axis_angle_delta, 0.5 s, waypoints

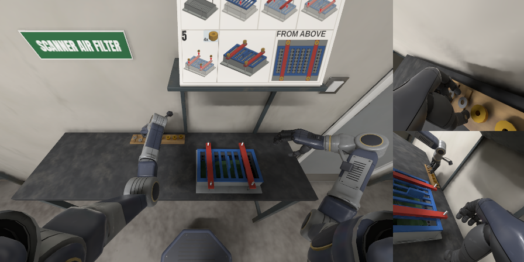R 453 -378 181, 21 31 -93, 53 76 38, 65, tips 15 7 124, 21 86 126, 4 87 125, -12 87 122, -28 89 109. L 640 259 27, 0 0 -100, -57 -82 0, 20, tips 15 -23 124, 15 -71 125, 6 -43 75, -10 -40 66, -21 -39 60. Base. Head 0 49. Camera 112 -1 685, 66 0 -75, 0 -100 0

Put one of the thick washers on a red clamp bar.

right gripper: 6.4; thumb: 0.0 0.0 0.0; index: 0.0 0.0 0.0; middle: 0.0 0.0 0.0; ring: 0.0 0.0 0.0; little: 0.0 0.0 0.0
left position: -0.1 -0.1 -0.5; rotation: -0.98 0.15 0.11 0.5; gripper: 1.9; thumb: 0.0 -0.1 0.0; index: 0.0 0.1 0.0; middle: 0.0 0.0 -0.1; little: 0.1 0.0 0.0
base: 0.0 0.0 0.0
